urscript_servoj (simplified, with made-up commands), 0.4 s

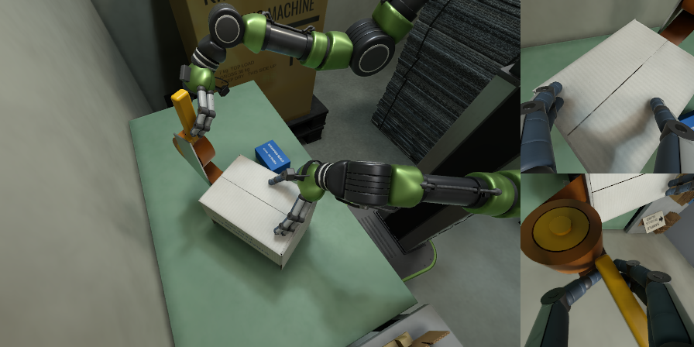R joints 14 24 87 14 -68 -114, 728 -248 1153, 45 68 -58, -56 72 40, 17, tips 0 -16 144, 12 16 147, -12 22 148. L joints -25 5 91 37 -55 75, 591 -56 1010, 67 -12 -73, -23 -97 -5, 125, tips 0 72 146, 12 -71 147, -12 -71 146. Torso joints 808. Base. Camera 700 182 1553, -16 -53 -84, -93 36 -5
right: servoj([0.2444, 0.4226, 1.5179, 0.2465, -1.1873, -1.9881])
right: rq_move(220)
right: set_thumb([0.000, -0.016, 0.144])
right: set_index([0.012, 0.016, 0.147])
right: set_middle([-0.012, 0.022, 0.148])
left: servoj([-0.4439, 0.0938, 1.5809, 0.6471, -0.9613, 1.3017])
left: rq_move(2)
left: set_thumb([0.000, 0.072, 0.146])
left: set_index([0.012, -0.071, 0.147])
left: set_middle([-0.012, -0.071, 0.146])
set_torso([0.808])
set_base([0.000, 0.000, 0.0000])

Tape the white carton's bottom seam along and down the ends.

right: servoj([0.1801, 0.3603, 1.6886, 0.1405, -1.2125, -1.9521])
right: rq_move(250)
right: set_thumb([0.000, 0.007, 0.134])
right: set_index([0.012, -0.003, 0.138])
right: set_middle([-0.012, -0.009, 0.132])
left: servoj([-0.4434, 0.0974, 1.5552, 0.6446, -0.9534, 1.2960])
left: rq_move(32)
left: set_thumb([0.000, 0.068, 0.147])
left: set_middle([-0.012, -0.063, 0.149])
set_base([0.000, 0.000, 0.0002])
